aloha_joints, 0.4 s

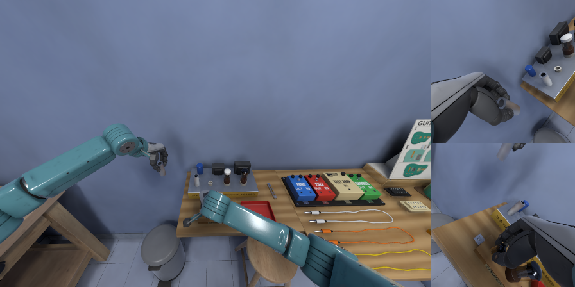R joints 41 8 -64 95 7 -82 55, 457 28 48, 0 0 -100, 98 21 0, 15, tips 15 28 124, 24 58 126, 6 58 126. L joints 67 44 -60 98 50 -73 36, 567 213 198, 0 0 -100, -98 21 0, 18, tips 15 -30 124, 24 -62 125, 7 -63 125. Torso joints 384. Base. Camera 132 -2 608, 82 -2 -57, -2 -100 0
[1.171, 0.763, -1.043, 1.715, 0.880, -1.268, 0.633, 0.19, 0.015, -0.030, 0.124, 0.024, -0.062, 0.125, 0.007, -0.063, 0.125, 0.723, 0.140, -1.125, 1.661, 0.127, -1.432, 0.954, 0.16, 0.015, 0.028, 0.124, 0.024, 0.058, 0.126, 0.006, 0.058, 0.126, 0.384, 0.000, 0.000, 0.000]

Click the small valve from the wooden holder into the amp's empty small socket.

[1.171, 0.763, -1.043, 1.716, 0.880, -1.268, 0.633, 0.03, 0.017, -0.040, 0.122, 0.023, -0.057, 0.123, 0.007, -0.058, 0.123, 0.734, 0.138, -1.115, 1.683, 0.139, -1.461, 0.947, 0.00, 0.016, 0.039, 0.121, 0.023, 0.053, 0.124, 0.006, 0.053, 0.123, 0.384, 0.000, 0.000, 0.000]
